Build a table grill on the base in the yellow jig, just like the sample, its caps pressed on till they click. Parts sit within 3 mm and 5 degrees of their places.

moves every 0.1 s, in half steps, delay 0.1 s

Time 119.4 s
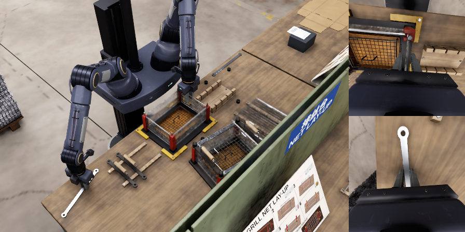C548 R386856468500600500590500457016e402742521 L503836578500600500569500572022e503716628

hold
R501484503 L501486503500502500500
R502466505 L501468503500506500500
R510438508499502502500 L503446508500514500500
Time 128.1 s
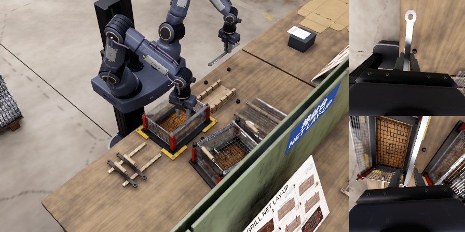C548 R492815529500600500593500464036e432714558 L556828662500600500571500430016e505712680

R419496449500462500500 L429460425499502502500
R419498449500462500500 L427470420
R421498450499462502500 L426476418
R419496449499462502500 L422478416
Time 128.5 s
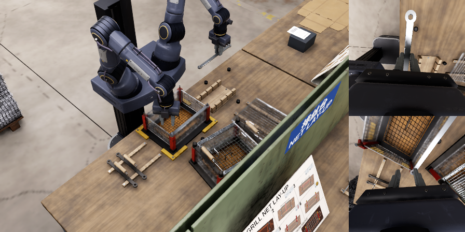C548 R475815518500600500600500492036e420714555 L541821645500600501571500429016e498712687

R417496449500460500500 L422478416
R419496449500462500500 L424480417
R419496449500462500500 L423480414
R421498450499462502500 L422480416
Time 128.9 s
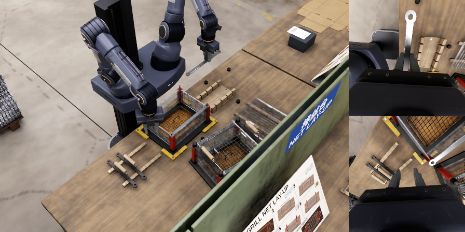C548 R458814507501600500598499520036e411714555 L525816627501600501571500429016e501712686

R421500450499460502500 L421480413
R426506454500460500500 L421480413
R435514458500462500500 L423480414497502501500
R446530467499462502500 L422480416
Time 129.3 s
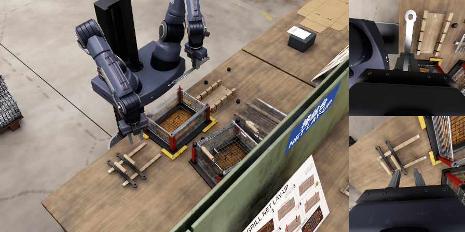C548 R442816497500600500588500547036e407715553 L509812609501600501570500429016e506711674

R458544476499462502500 L420480415
R474554485500466500500 L422480416
R484560491498472499500 L423480414
R491552496498480499500 L422484416e484502411
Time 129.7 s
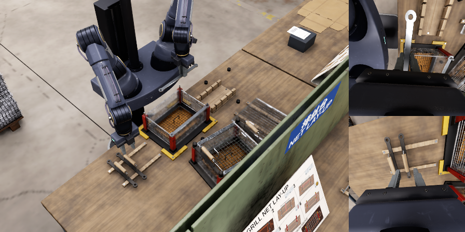C548 R436827492500600500573500568036e409718546 L493808591501600500570499429016e507710657

R496536500500490500500 L425492419e478506411
R499516502500496500500 L434512430e477510413
L449530445e481514421
L467544465499500502500e485514437
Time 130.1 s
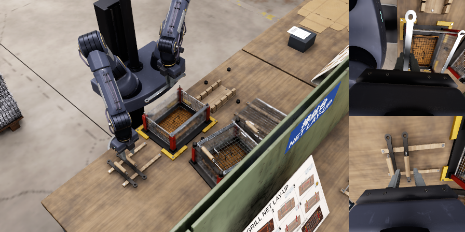C548 R435832492500600500570500572036e411720543 L479810575501600501570500429016e502712638

L482546482499498502500
L492534492
L498518499497498501500
L501508503
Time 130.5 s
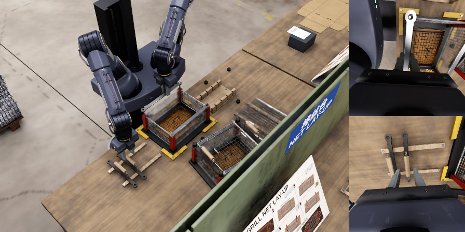C548 R435832492500600500570500571036e411720544 L477818572500600500571500430016e500714631

hold
hold
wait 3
R502498505 L501498507
hold
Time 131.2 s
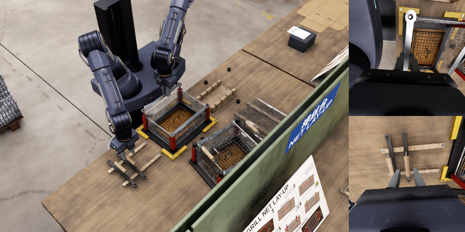C548 R435832492500600500570500571036e411720544 L477819572500600500571500430016e501714631

R502498505
hold
hold
hold
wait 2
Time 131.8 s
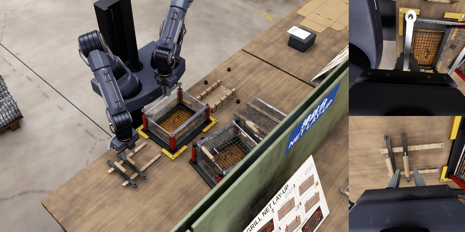C548 R436832492500600500570500571036e411720544 L477819573500600500571500430016e501714631

L499500502
L499502502500498500500
L500504500
L500508500
L501512503
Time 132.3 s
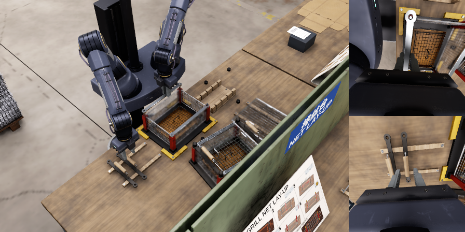C548 R436832492500600500570500571036e411720544 L477820572500600500572500430016e500714631

L500516504
L501518503
L499516502
L499510502
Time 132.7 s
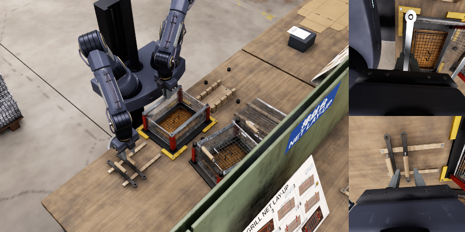C548 R436832492500600500570500571036e411720544 L477824572500600500572500430016e500715628

L498506504
hold
L501500503
hold
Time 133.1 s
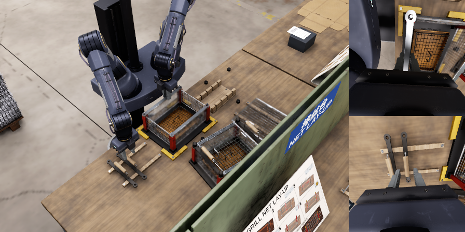C548 R436832493500600500570500571036e411720544 L477825572500600500572500430016e500715627

hold
R499508502 L499498502
R499522502 L499500502
R499544502
